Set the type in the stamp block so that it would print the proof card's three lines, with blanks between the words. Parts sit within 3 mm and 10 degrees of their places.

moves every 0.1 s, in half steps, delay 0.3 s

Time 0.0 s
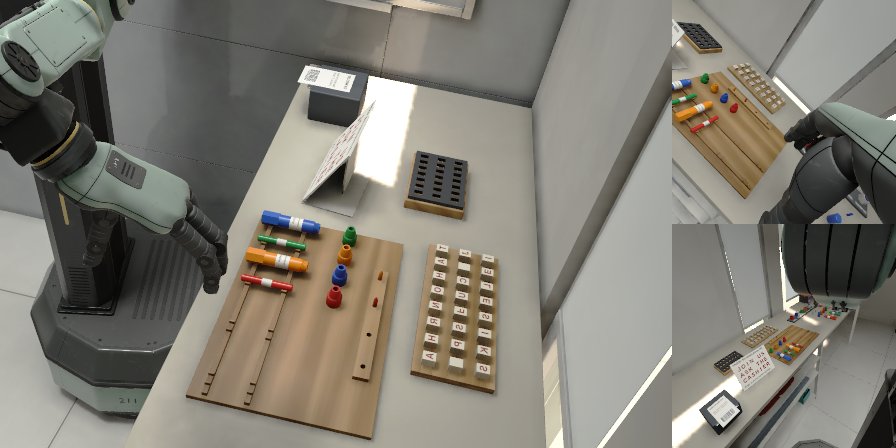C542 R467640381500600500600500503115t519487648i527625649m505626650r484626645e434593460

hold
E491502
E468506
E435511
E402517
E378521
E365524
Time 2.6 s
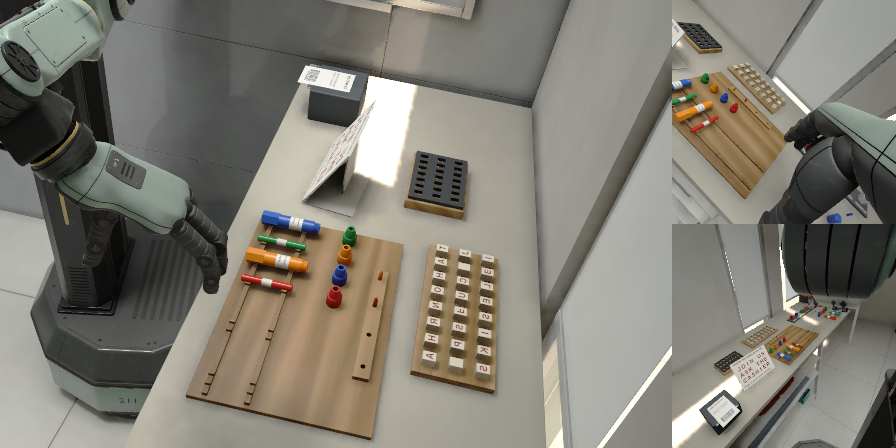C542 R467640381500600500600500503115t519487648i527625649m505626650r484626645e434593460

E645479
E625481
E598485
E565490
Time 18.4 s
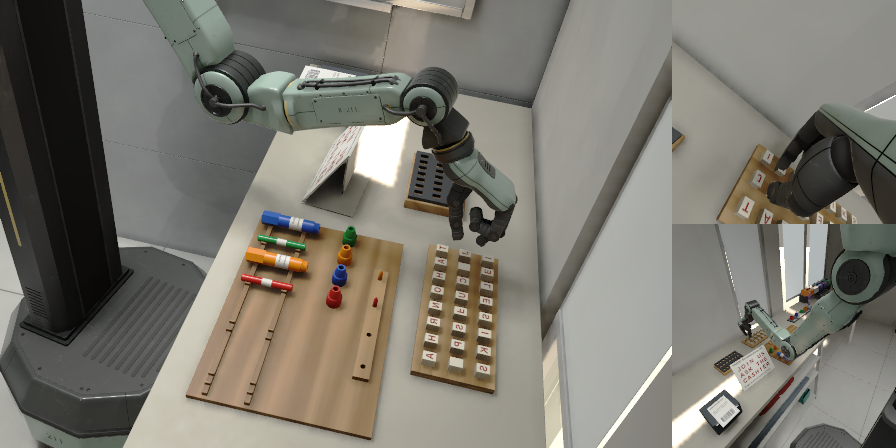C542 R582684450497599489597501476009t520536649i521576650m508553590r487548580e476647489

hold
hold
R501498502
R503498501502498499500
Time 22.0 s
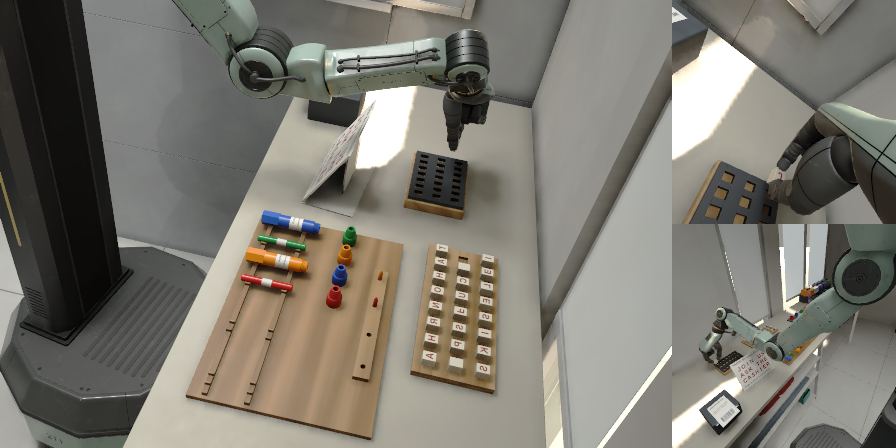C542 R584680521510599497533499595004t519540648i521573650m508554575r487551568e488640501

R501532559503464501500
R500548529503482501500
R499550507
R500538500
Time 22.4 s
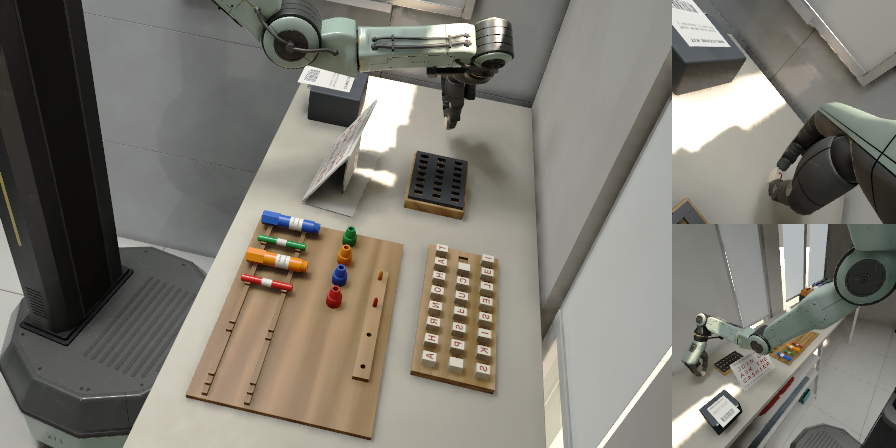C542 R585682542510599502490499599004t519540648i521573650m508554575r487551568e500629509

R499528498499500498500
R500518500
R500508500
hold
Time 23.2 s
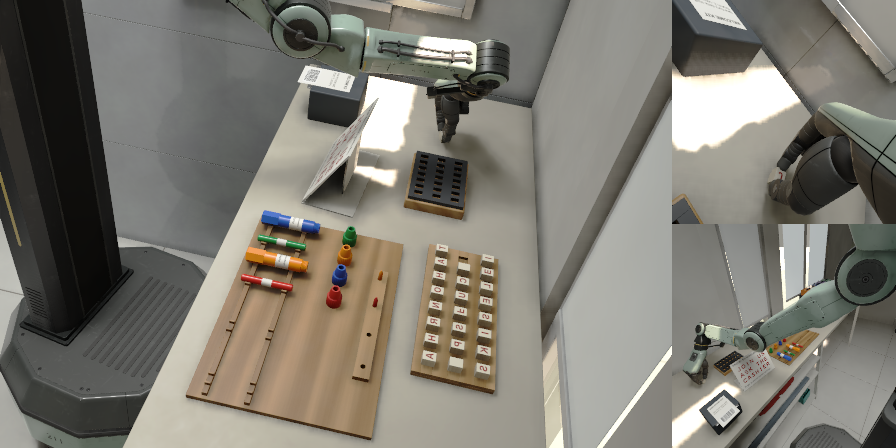C542 R585693544510599503485498599004t519540648i521573650m508554575r487551568e504625511

R499500498
Rt500499500
R500498500t500499500i500501500
R500490500t500497500i499502500
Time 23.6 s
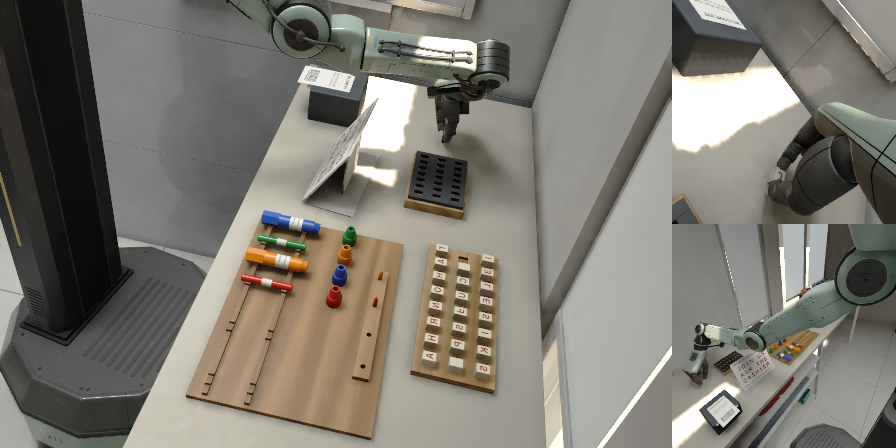C542 R585693544510599503485498599006t519539648i521575650m508554575r487551568e504625511

R500480500t500494500i499505500m500500502r500499503
R500472500t500495500m500499508r500499506
R500470500500502500500m500499506r500499506
R500476500501512502500m500497506r500499507
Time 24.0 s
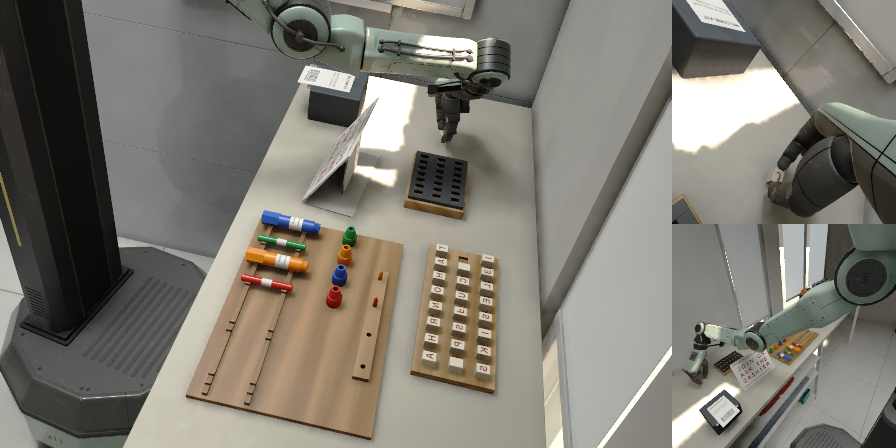C542 R585692543510599503485498599010t519537648i521577650m508554575r487551568e503625511

R498486501501526502500m499500506r500499506
R498494501502544504500i500499500m499500506r500499505
R500498500503560505500m500502504
R500498500503570505500m500500503
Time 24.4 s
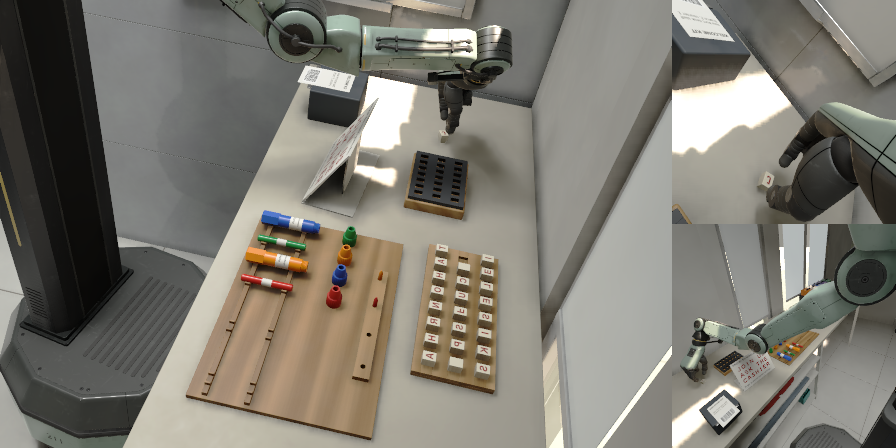C542 R585686544510599503492498600014t519533648i520581650m508551583r487549576e502627511

R499500503502574504500m500501502
R499500503502572504500
R500500500504570503500
R501500502504570503500t500501501i500498500
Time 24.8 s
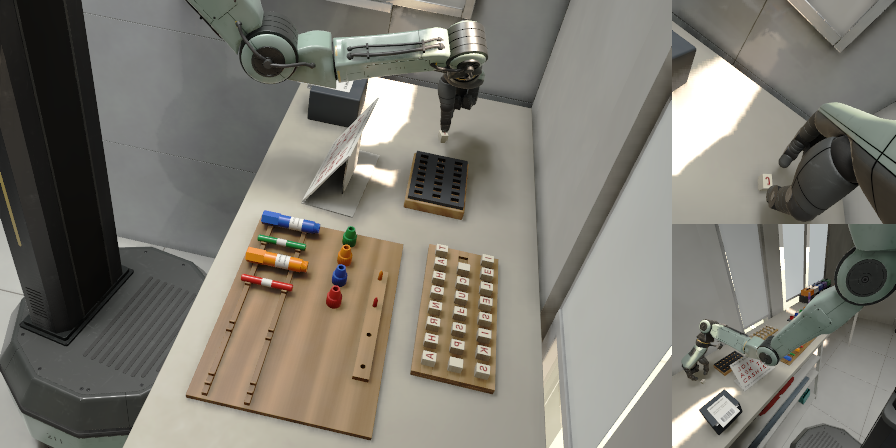C542 R585685544506600500544497590015t519532648i520580650m508552589r487549580e487642512

R501502502502568504500t500501500i500497499
R501500502501566502500t501506499i501492498m500500498r500500498
R500500500501564502500t500501500i500499500m500500501r500499500
R498500501499564503500m500500501
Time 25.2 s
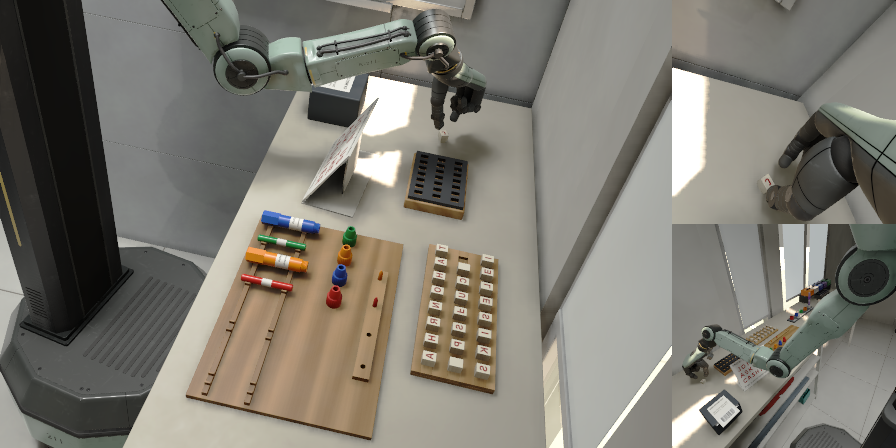C542 R584685544503600500584498554014t519533649i520579650m508553589r487549580e477649515

R498502501499564503500r500500501
R501502502501564502500
R501502502501566502500i500501500
R501500502499566503500
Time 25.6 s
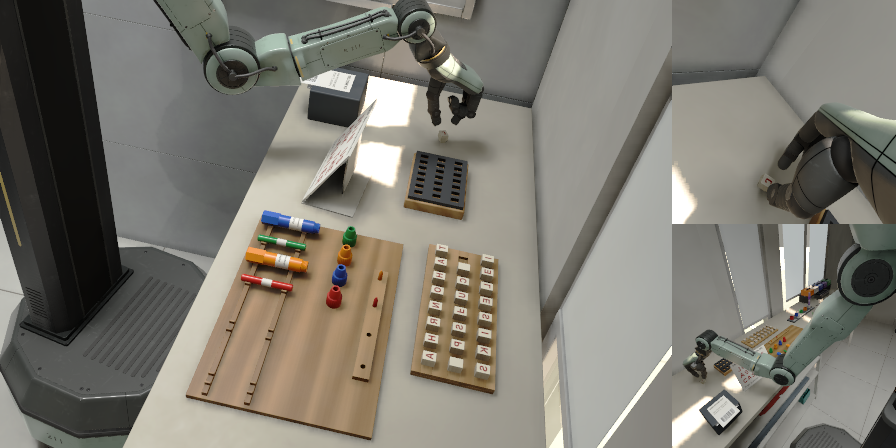C542 R584685544501600500600499508012t519534649i521577650m508553590r487548580e473651520

R500500500498568501500
R498500501498572501500
R499500503498574501500
R501502502499576503500
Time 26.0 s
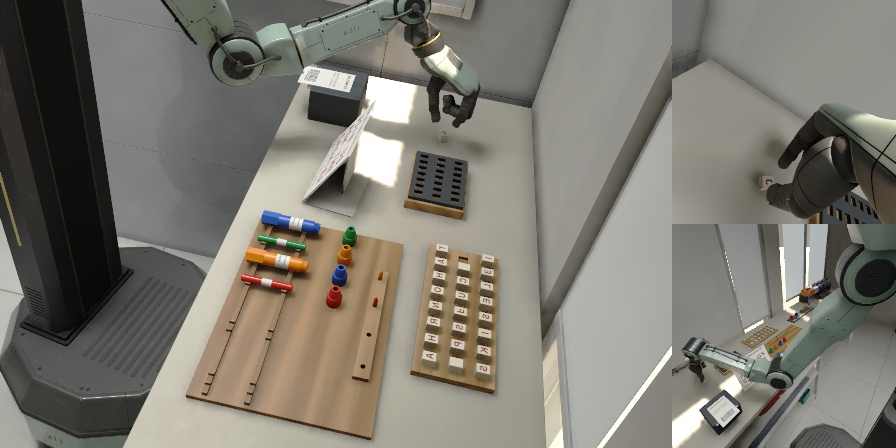C542 R584685544500600501593500464012t519534649i521578650m508553590r487548580e474650525

R501502502499576503500
R500502500499572503500
R498506501499566503500
R498512501498548501500
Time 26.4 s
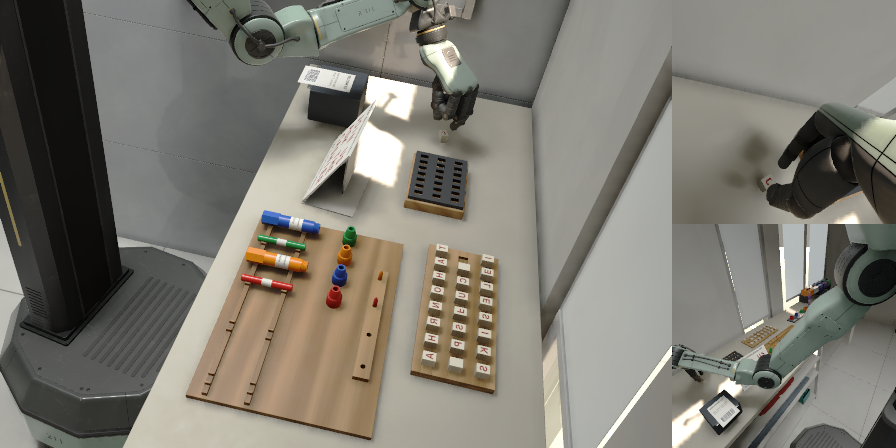C542 R584686544501600501553500416012t519534649i521578650m508553590r487548580e485640535

R498518501498528501500
R499514498501514502500
hold
R500500500500500500500
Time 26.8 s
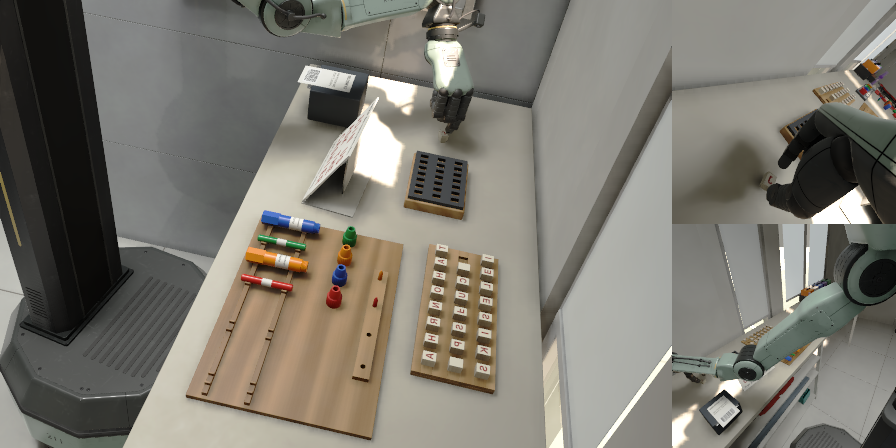C542 R584688544500600500521500402012t519534649i521578650m508553590r487548580e493630540

hold
hold
R502502499
R504504498
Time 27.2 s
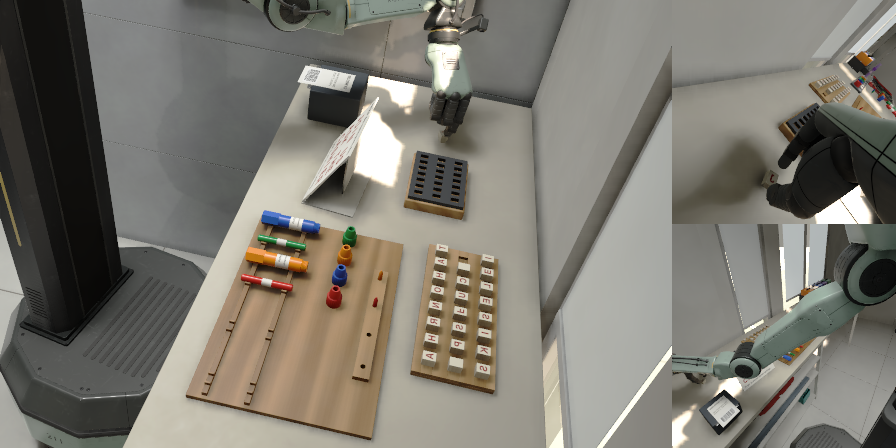C542 R584689544500600500517500401012t519534649i521578650m508553590r487548580e495628541

R502508499
R500514500
R500518500
R500516500
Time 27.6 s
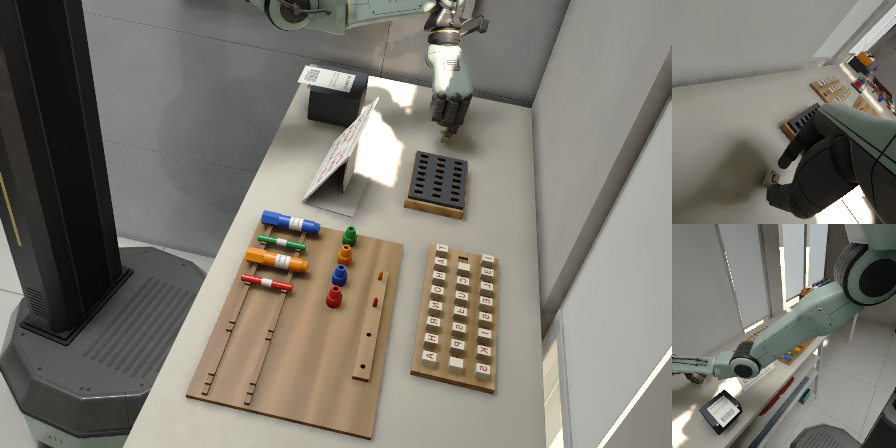C542 R585690544500600500517500401012t519534649i521578650m508553590r487548580e496627541

R500510500
hold
hold
Rt500502500i500499500
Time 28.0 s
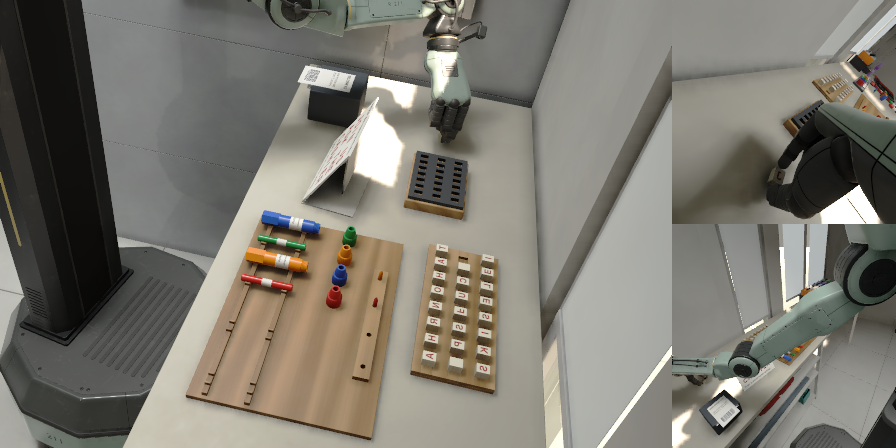C542 R584693544500600500517500401012t519534649i521578650m508553590r487548580e496627541

Rt500506500i500495500
hold
Rt500505500i500495500
Rt500502499i500498499
Rt501507498i501493498m500500498r500500498
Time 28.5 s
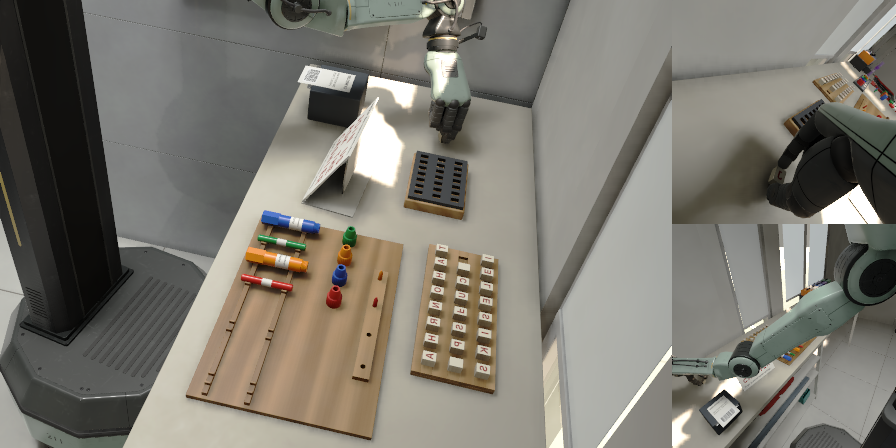C542 R584693544500600500517500401010t519536649i521577650m508553590r487548580e496627541

Rt501511496i502489496m500499496r500500496
Rt501513496i502488496
Ri502488496m500500496r500500496
Rm500500496r500500497
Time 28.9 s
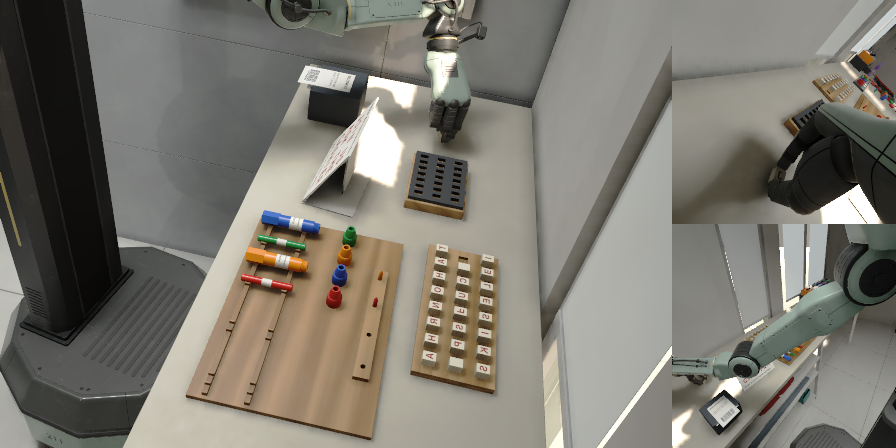C542 R584693544500600500517500401006t519539649i521574650m508553590r487549579e496627541

Rm500500496r500500497
Rm500500496r500501497
hold
R500498500m500500496r500501497
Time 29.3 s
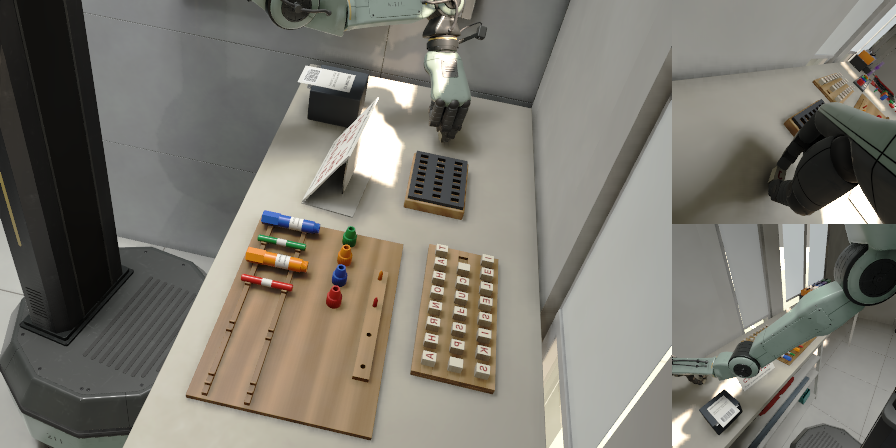C542 R584693544500600500517500401004t519539648i521573650m508553584r487549574e496627541

R500486500
R500470500m500500497r500501497
R499460498
R498458496500498500500m500501498r500501498
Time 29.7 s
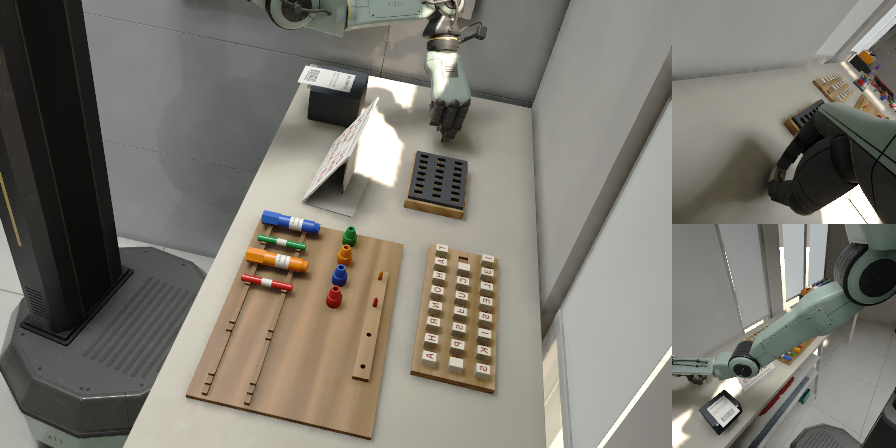C542 R585693544500600500517500401004t519539648i521573650m508553580r487550571e496627541

R500458480500488500500
R498460459500478500500
R496474440500466500500
R495490425500458500500
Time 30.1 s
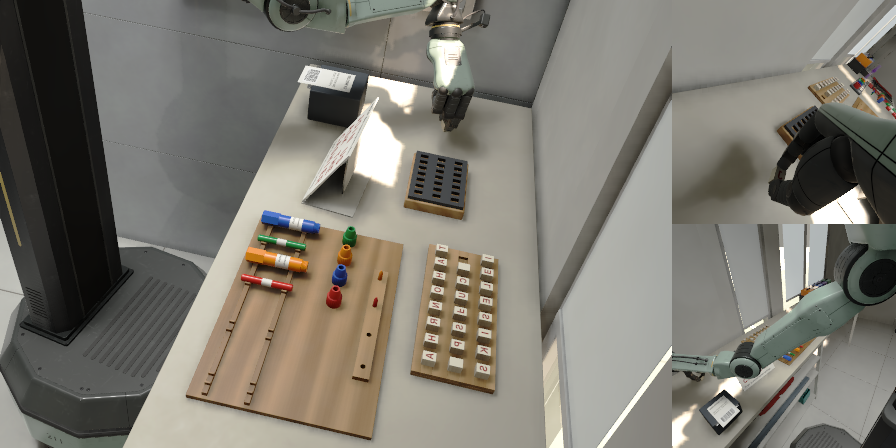C542 R584685544500600500518500402004t519539648i521573650m508553577r487551568e495628540

R496500416500454500500
R493500406497448499500
R492500398497442499500
R493500397499442498500
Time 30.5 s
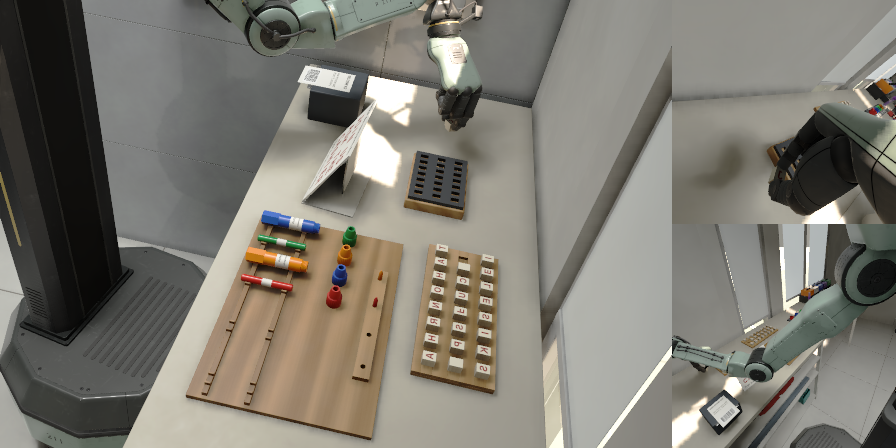C542 R584680532500600500541500409005t519539648i521573650m508554576r487551567e487639531

R492500400499444498500
R494500403499444498500
R495502405499446498500
R494504417499452498500
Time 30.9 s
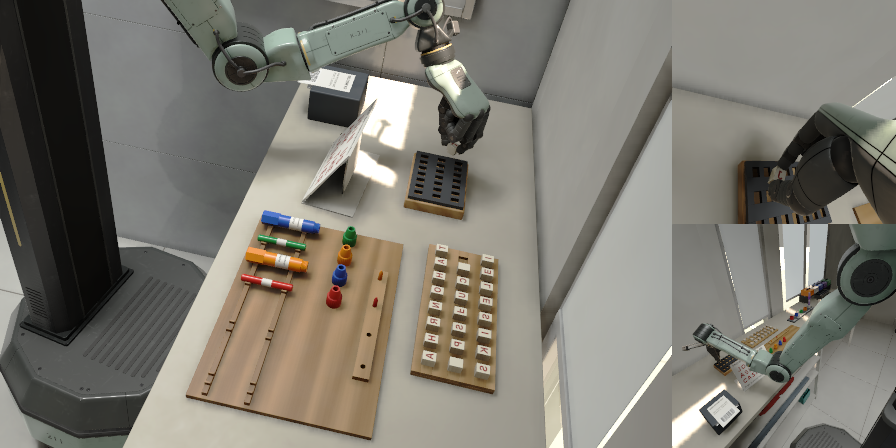C542 R582679507500600500578499438005t519539648i521573650m508554576r487551567e474651514

R496510440499466498500
R498512463499480498500
R498508486
R499502498
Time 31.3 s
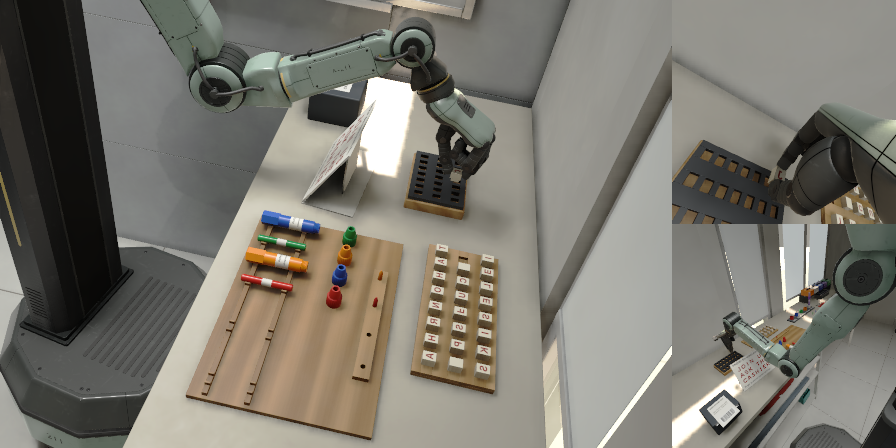C542 R581680488502600500596498471005t519539648i521573650m508554576r487551567e470653503

hold
Rt503512497m500501500r500501500
R502506499
R505516502501502502500
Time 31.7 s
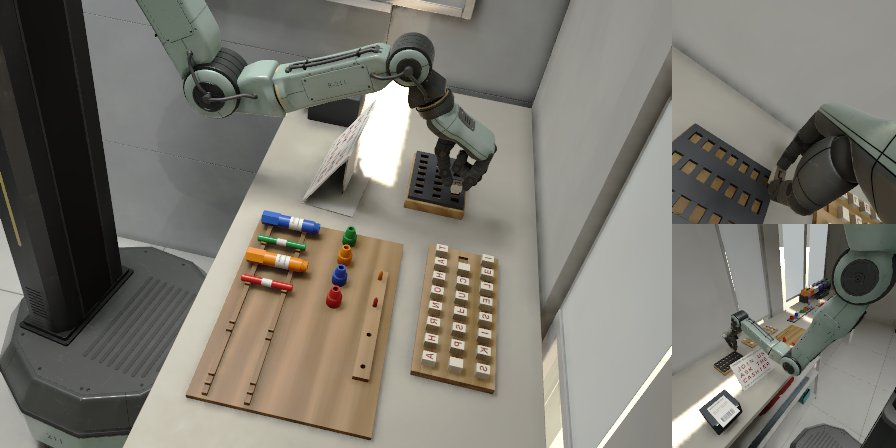C542 R581682485502600499597498477005t519539648i521573650m508554576r487551567e469653502

R507522501501504502500
R504520500
R500516500
R498514501
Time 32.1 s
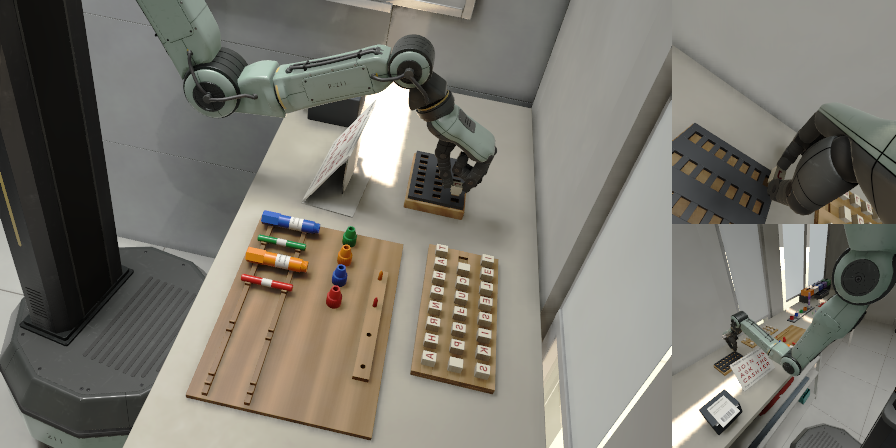C542 R582683485502600500597498476005t521539648i521573650m508554576r487552567e470653502

R500510500
R500510500
hold
hold
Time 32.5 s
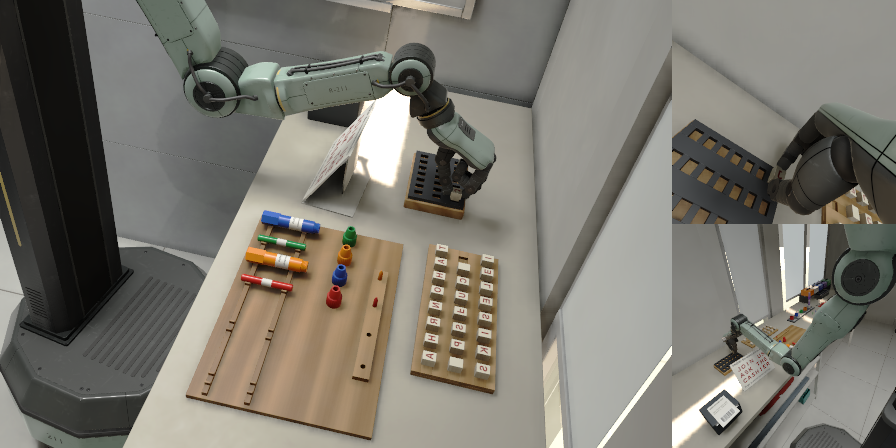C542 R582687485502600500597498475005t520539648i521573650m508554576r487552567e469653502

R498512501
R498516501
hold
hold
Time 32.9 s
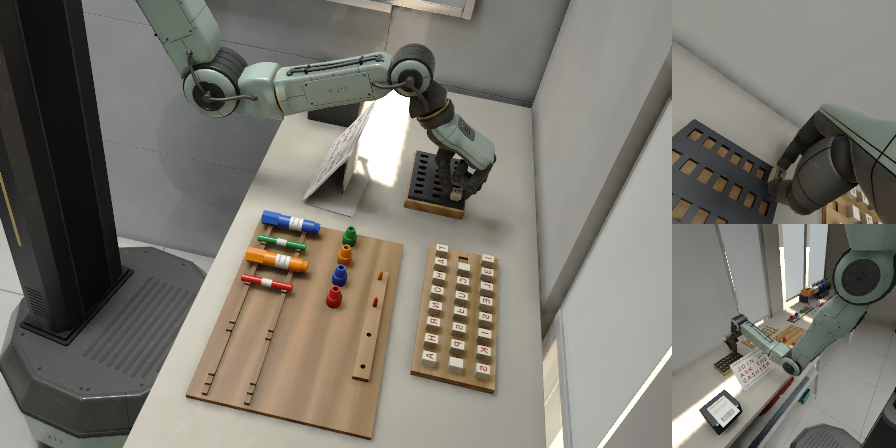C542 R582687485502600500597498475005t520539648i521573650m508554576r487552567e469653502

R498504501
Rt501512497
hold
hold
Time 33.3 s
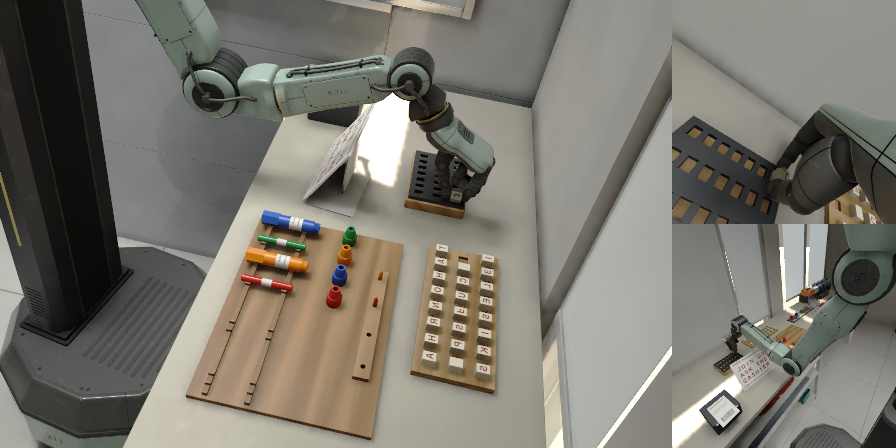C542 R582689485502600500597498475005t520540648i521573650m508554576r487552567e469653503

hold
R500500500494500501500
R501498502487500501500
R503498505486500502500
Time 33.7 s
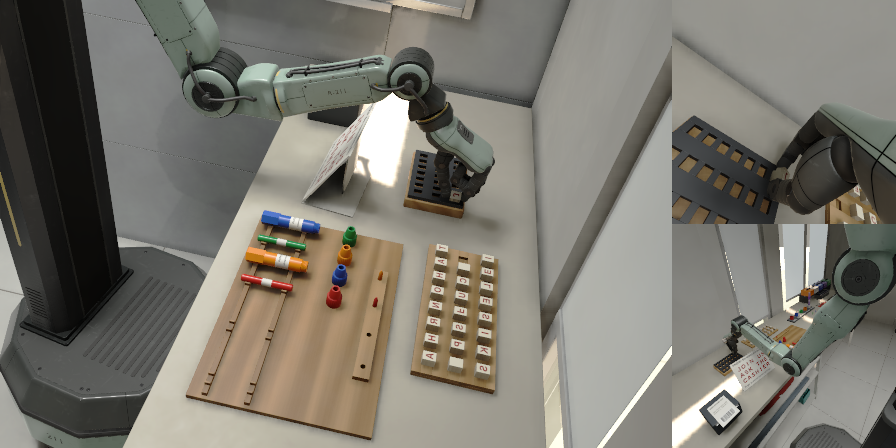C542 R582689485501600500597499475005t521539649i521573650m508554576r487552567e469653503

R503498505488500503500
R502498504488500503500
R500498504486500502500
R500498504486500502500
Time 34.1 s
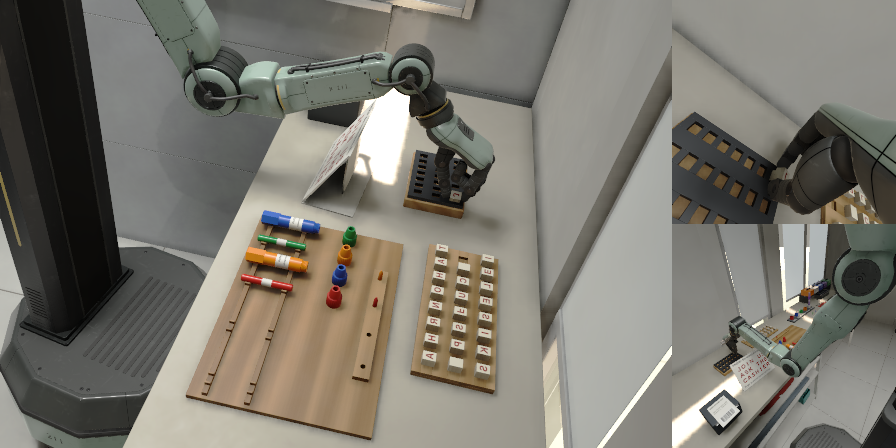C542 R582688485500600493597498475005t520539649i521573650m508554576r487552567e469653504

R502500504486500502500
R502500504486498502500
R502500504486498502500
R502500504487500502500
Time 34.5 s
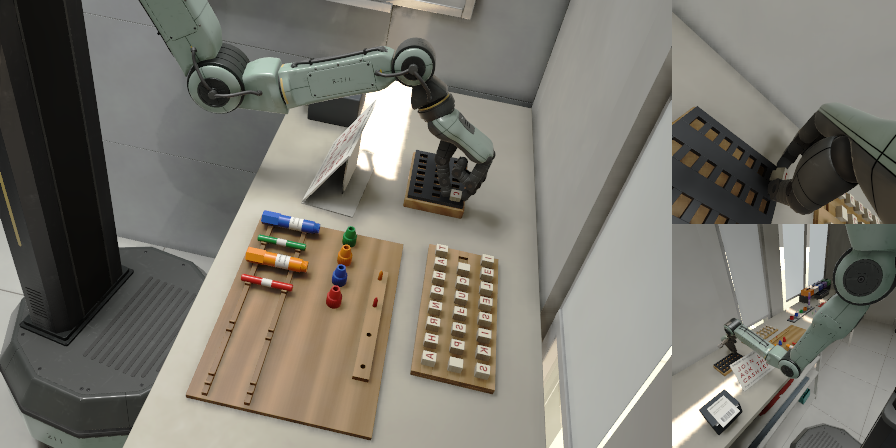C542 R582688486498599483597498475005t520539649i521573650m508554576r487552567e470653506

R500500504488500503500
R501500502492500502500
R501500502
hold
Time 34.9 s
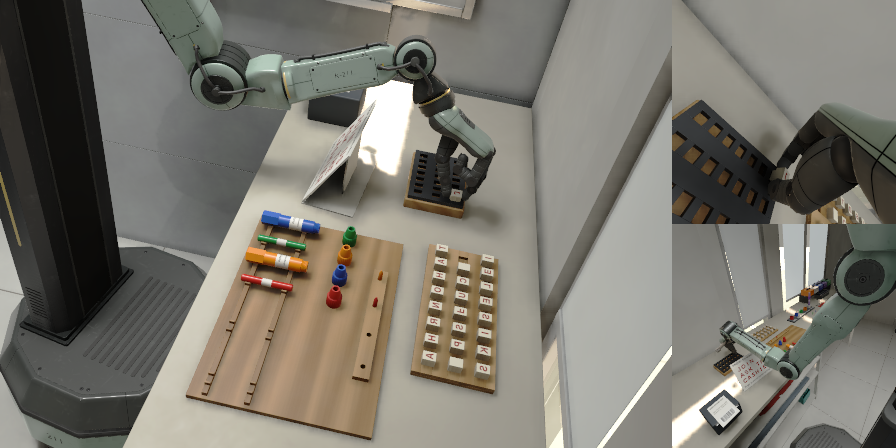C542 R582688486496596473597497476005t520539649i521573650m508554576r487552567e470653508

hold
R501502502495500503500
R502504504488500503500t500513496
R501504506484500503500
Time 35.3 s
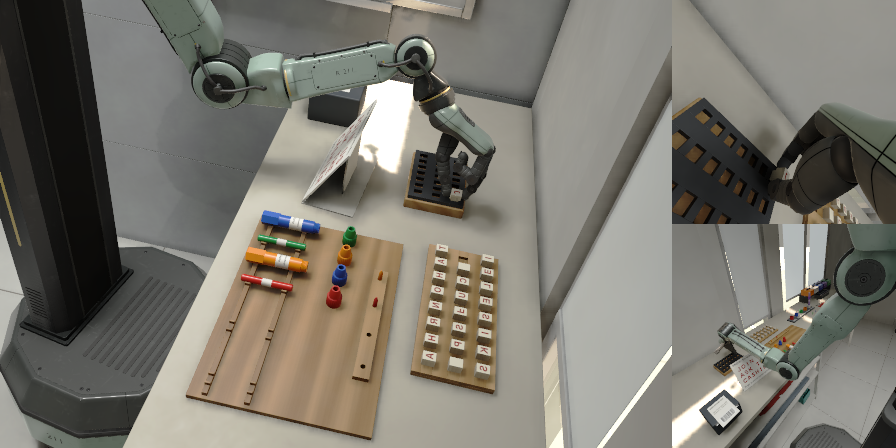C542 R582688487496595469597497476005t520539649i521573650m508554576r487552567e471653509

R501504506484500503500
R501504506486500502500
R500504504486500502500
R500504504487500502500
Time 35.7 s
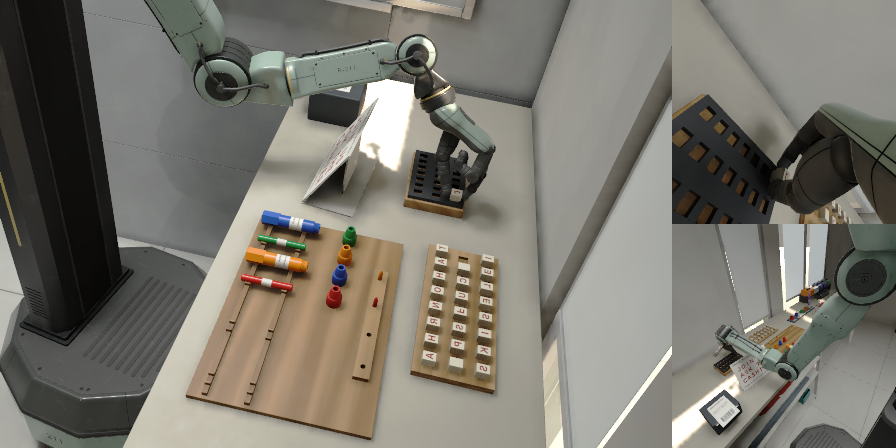C542 R582688487494592462597497476005t519540649i521573650m508554576r487552567e471652511

R501506502492500502500
R500506500496500502500
R500506500498500501500t504512496i502488497
hold
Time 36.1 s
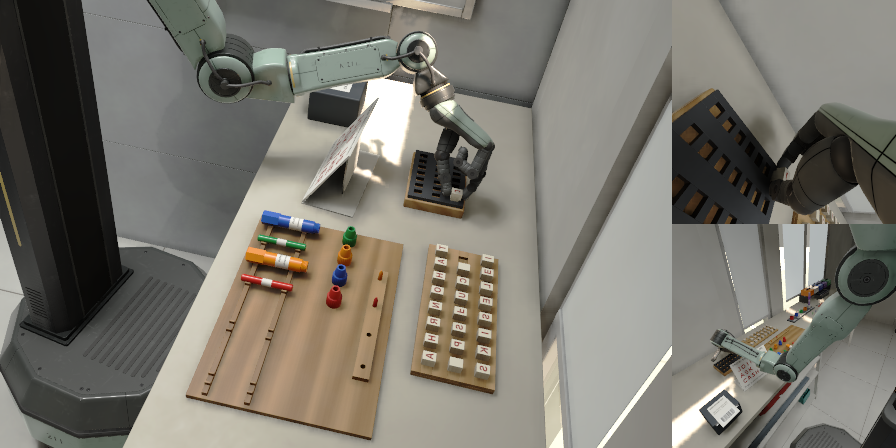C542 R583689488492588453597496477005t518540648i521574650m508554576r487552567e472652513

hold
R499504498
R499502498
R502502499
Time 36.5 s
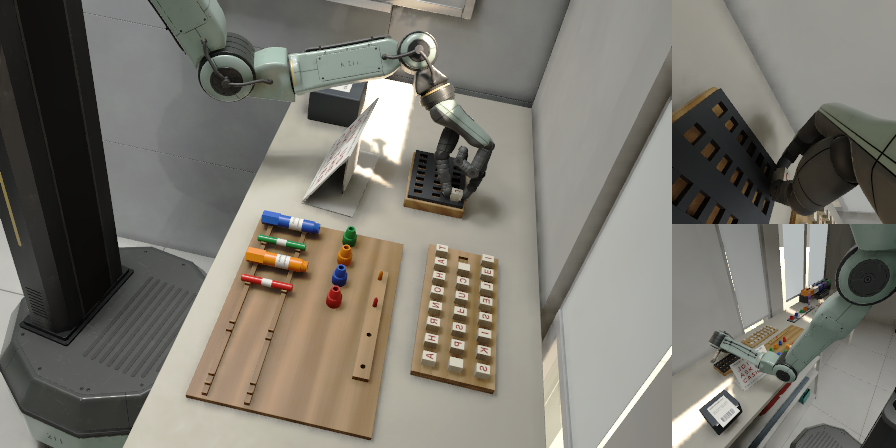C542 R583689488492587451597496477005t518540648i521574650m508554576r487552567e472651514

Rt503509498i501491498
Rt501503499i500497499
Rt500499500i500501500
hold
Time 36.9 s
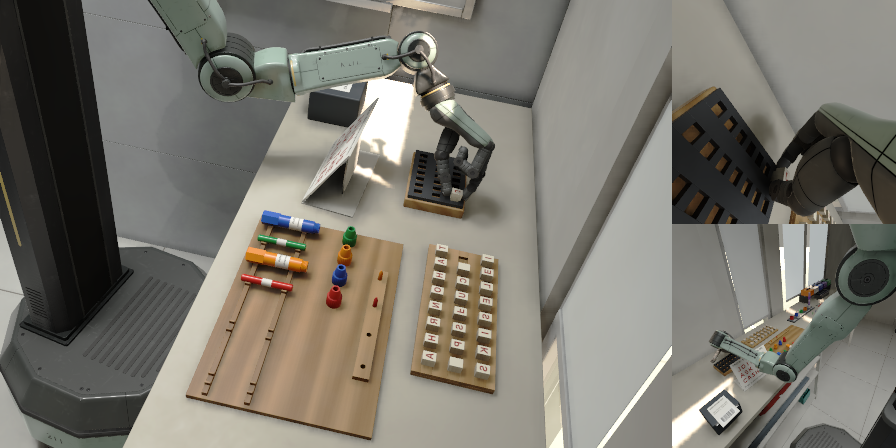C542 R583689488491587451597496477005t519540648i522573650m508554576r487552567e472651514

Rt500499500i500501500
Rt501499500
Rt501496500i500503499
hold
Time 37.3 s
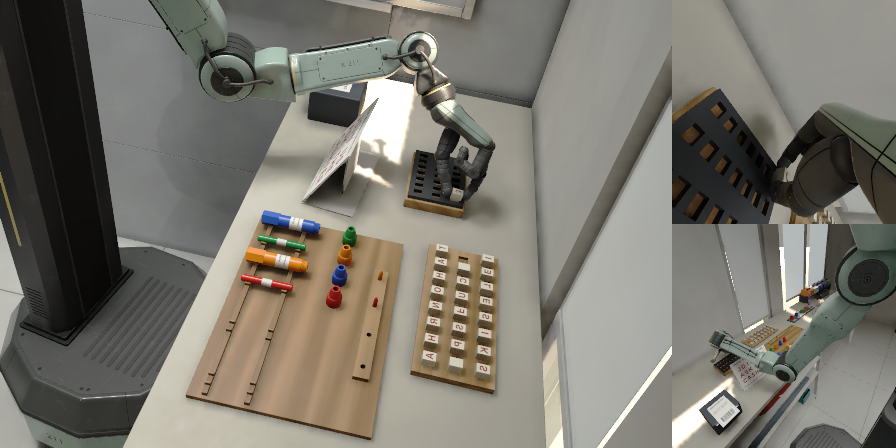C542 R583689488492587451597496477007t518539648i521575650m508554576r487552567e473651514

Rt501495501i500502500
Rt501496501
hold
Rt502496500
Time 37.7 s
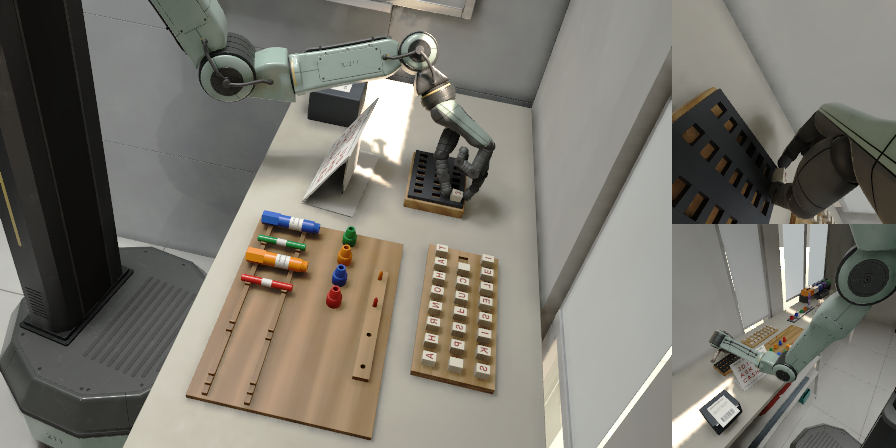C542 R583689488492587451597496477010t518537647i521578650m508554576r487552567e473651514

R500500500
hold
R500498500t502498501
hold
